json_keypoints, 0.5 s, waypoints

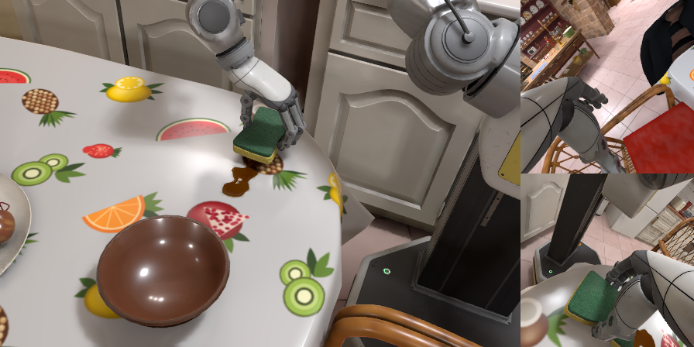R 127 -489 35, 0 0 -100, 1 100 0, 60, tips 12 10 134, 25 86 135, 6 86 135, -11 84 132. L 641 -42 329, 0 0 -100, -100 0 0, 104, tips 9 10 133, 25 -112 135, 6 -113 135, -11 -113 131. Camera 803 -258 633, -67 -24 -70, -39 92 6
{"right": {"points": [126.8, -489.4, 155.3, 126.0, -529.2, 35.3, 127.2, -449.3, 35.4], "thumb": [11.9, 9.9, 134.2], "index": [25.0, 86.1, 135.1], "middle": [6.3, 85.9, 135.1], "ring": [-11.3, 83.6, 132.0]}, "left": {"points": [641.2, -42.1, 449.0, 579.1, -42.1, 329.1, 702.8, -41.6, 328.9], "thumb": [8.8, 9.9, 133.1], "index": [24.9, -112.5, 134.8], "middle": [6.5, -112.6, 135.3], "ring": [-11.4, -113.2, 131.3]}}

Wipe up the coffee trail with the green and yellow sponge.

{"right": {"points": [164.6, -488.9, 137.1, 164.0, -521.1, 17.0, 164.9, -456.2, 17.1], "thumb": [11.8, 15.4, 134.1], "index": [24.9, 84.2, 134.9], "middle": [6.4, 84.6, 134.6], "ring": [-11.2, 81.3, 131.8]}, "left": {"points": [641.2, -41.8, 448.9, 579.2, -42.0, 329.0, 702.9, -41.4, 328.8]}}
